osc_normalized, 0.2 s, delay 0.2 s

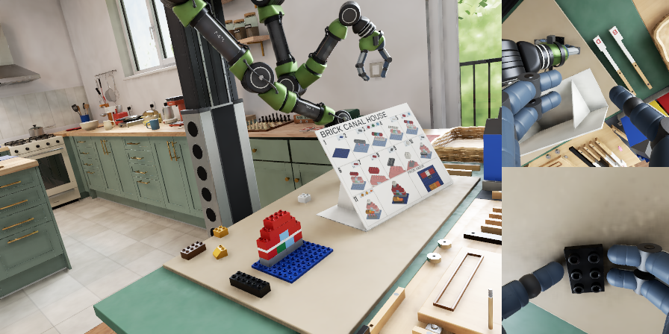R 399 236 12, 1 1 -100, -70 -72 -1, 36, tips 0 -27 128, 12 27 130, -12 26 130. L 439 320 377, 0 0 -100, 69 72 0, 46, tips 0 32 146, 12 -30 146, -12 -31 147. Base. Camera 1052 -981 467, -69 67 -25, 72 67 -17

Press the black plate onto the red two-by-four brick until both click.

[0.000, 0.001, 0.038, 0.000, 0.000, 0.000, 0.40, 0.000, 0.000, 0.000, 0.000, 0.000, 0.000, 0.000, 0.000, 0.000, 0.000, 0.000, 0.000, 0.000, 0.000, 0.000, 0.28, 0.000, 0.000, 0.000, 0.000, 0.000, 0.000, 0.000, 0.000, 0.000, 0.000, 0.000, 0.000]
